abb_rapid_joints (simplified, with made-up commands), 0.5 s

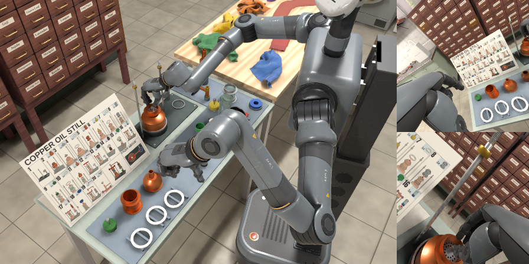R joints 71 28 -81 84 33 -72 90, 669 31 936, 9 -1 -100, 99 -11 9, 9, tips 17 34 123, 25 60 124, 6 59 125, -13 40 67. L joints -21 63 60 131 83 -98 14, 369 481 1180, 0 0 -100, -100 0 0, 71, tips 17 13 122, 29 -105 123, 6 -44 76, -13 -40 69. Torso joints 685. Base. Camera 141 992 1956, 22 -63 -74, -95 -32 0
T_ROB_R: MoveAbsJ [70.8,27.9,-80.8,84.0,32.7,-71.6,89.6], v10, fine, tool0;
T_ROB_R: g_MoveTo 9.4;
T_ROB_R: Set_thumb [17.3,33.7,123.3];
T_ROB_R: Set_index [24.6,59.7,124.4];
T_ROB_R: Set_middle [5.6,59.5,124.7];
T_ROB_R: Set_ring [-13.1,40.0,66.7];
T_ROB_L: MoveAbsJ [-20.6,63.1,59.6,131.2,83.4,-98.2,13.8], v10, fine, tool0;
T_ROB_L: g_MoveTo 71.0;
T_ROB_L: Set_thumb [16.8,13.0,121.8];
T_ROB_L: Set_index [29.0,-105.0,123.5];
T_ROB_L: Set_middle [5.6,-44.1,76.0];
T_ROB_L: Set_ring [-13.0,-39.8,69.2];
Set_torso [685.4];
Set_base [0.0,0.0,0.0];

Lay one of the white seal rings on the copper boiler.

T_ROB_R: MoveAbsJ [74.5,32.0,-77.7,88.9,38.3,-72.4,83.1], v150, fine, tool0;
T_ROB_R: g_MoveTo 9.1;
T_ROB_R: Set_thumb [17.2,33.1,123.3];
T_ROB_R: Set_index [24.6,60.4,124.9];
T_ROB_R: Set_middle [5.6,59.4,124.8];
T_ROB_R: Set_ring [-13.3,39.9,66.1];
T_ROB_L: MoveAbsJ [-22.8,59.4,52.4,130.3,77.5,-91.3,9.4], v150, fine, tool0;
T_ROB_L: g_MoveTo 50.0;
T_ROB_L: Set_thumb [16.9,0.3,123.7];
T_ROB_L: Set_index [27.2,-86.9,120.1];
T_ROB_L: Set_middle [5.6,-44.2,75.6];
T_ROB_L: Set_ring [-13.0,-40.1,66.5];
